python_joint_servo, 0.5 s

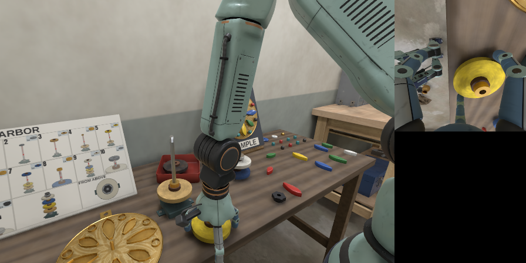R joints -40 29 137 -58 11 122, 243 207 21, 7 -3 -100, 90 -42 7, 133, tips 0 -75 147, 65 37 147, -64 37 147. Torso joints 263. Base. Camera -69 425 440, 82 -46 -33, -49 -87 -1
arm.servo_j([-0.690, 0.510, 2.382, -1.017, 0.190, 2.126])
arm.gripper.move(0.133)
arm.move_thumb(0.000, -0.075, 0.147)
arm.move_index(0.065, 0.037, 0.147)
arm.move_middle(-0.064, 0.037, 0.147)
torso.move(0.263)
base.move(0.000, 0.000, 0.000)

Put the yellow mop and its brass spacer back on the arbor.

arm.servo_j([-0.690, 0.510, 2.382, -1.017, 0.191, 2.125])
arm.gripper.move(0.108)
arm.move_thumb(0.000, -0.062, 0.148)
arm.move_index(0.049, 0.028, 0.149)
arm.move_middle(-0.050, 0.028, 0.149)
